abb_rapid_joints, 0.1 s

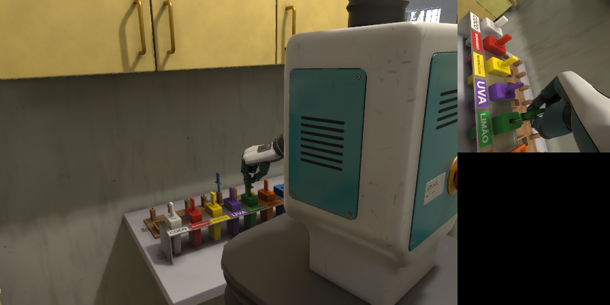R joints 2 19 131 33 -74 -30, 460 -220 157, 41 -5 -91, 69 67 27, 0, tips 5 40 122, 16 53 126, 6 45 63, -10 43 56, -22 42 51. Torso joints 386. Base. Camera -218 389 517, 75 -59 -28, -63 -78 -3
MoveAbsJ [2.1,19.2,131.3,33.5,-74.4,-30.2], vmax, fine, tool0;
g_MoveTo 0.0;
Set_thumb [5.4,40.3,121.8];
Set_index [16.2,53.3,126.1];
Set_middle [6.3,44.9,63.0];
Set_ring [-10.1,42.8,56.1];
Set_little [-22.0,42.1,51.1];
Set_torso [385.6];
Set_base [0.0,0.0,0.0];

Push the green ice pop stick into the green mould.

MoveAbsJ [0.1,17.7,128.6,32.5,-71.3,-33.1], vmax, fine, tool0;
g_MoveTo 0.2;
Set_thumb [12.2,50.9,118.6];
Set_index [18.7,37.6,120.3];
Set_middle [6.3,44.4,63.0];
Set_ring [-10.2,42.9,55.8];
Set_little [-21.7,42.2,51.3];
Set_base [-0.2,-0.2,0.0];
